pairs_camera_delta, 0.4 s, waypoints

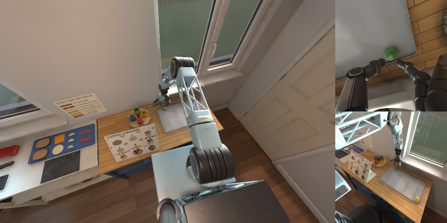R -36 -76 1343, 0 57 82, -100 -6 4, 27, tips 0 -26 176, 30 122 159, 0 24 178, -30 123 159. Base. Camera 1168, 0 -56 -83

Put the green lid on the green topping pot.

position x=-2 y=+31 z=+50 rotation rx=+0.7 ry=+0.4 rz=-0.3 thumb thumb_x=+0 thumb_y=+0 thumb_z=+0 index index_x=+0 index_y=+3 index_z=-3 middle middle_x=+0 middle_y=+0 middle_z=+0 ring ring_x=+0 ring_y=+2 ring_z=-2 | base forward=+0 left=+0 turn_left=+0.0
